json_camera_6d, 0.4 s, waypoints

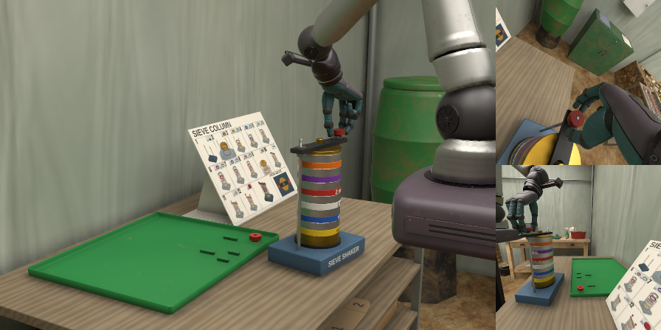R 215 -85 1452, 0 98 22, 70 -15 70, 37, tips 15 21 124, 24 73 126, 6 73 125, -10 40 63, -22 40 56. Base. Camera 551, 0 -97 -23
{"arm": {"position": [0.215, -0.085, 1.452], "rotation": [-0.712, -0.155, 0.684, 0.702, -0.154, 0.696], "gripper": 0.037, "thumb": [0.015, 0.021, 0.124], "index": [0.024, 0.073, 0.126], "middle": [0.006, 0.073, 0.125], "ring": [-0.010, 0.040, 0.063], "little": [-0.022, 0.040, 0.056]}, "base": [0.000, 0.000, 0.000]}

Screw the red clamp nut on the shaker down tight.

{"arm": {"position": [0.215, -0.085, 1.451], "rotation": [-0.998, 0.010, -0.058, -0.059, -0.223, 0.973], "gripper": 0.036, "thumb": [0.016, 0.021, 0.124], "index": [0.023, 0.072, 0.126], "middle": [0.006, 0.073, 0.125], "ring": [-0.010, 0.040, 0.066], "little": [-0.021, 0.040, 0.059]}, "base": [0.000, 0.000, 0.000]}
